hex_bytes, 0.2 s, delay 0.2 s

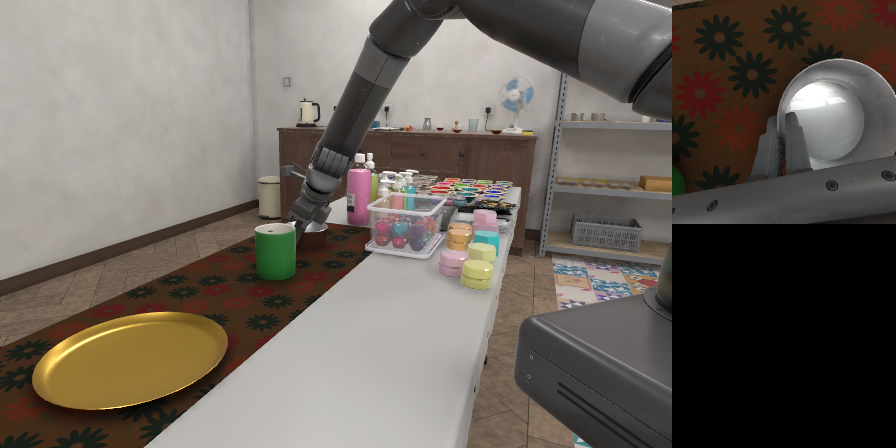R -93 298 986, -39 87 30, 36 -16 92, 6. Camera 1025, 0 26 97, 100 -1 0

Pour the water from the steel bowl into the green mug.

8127FE7DE800800800FFF
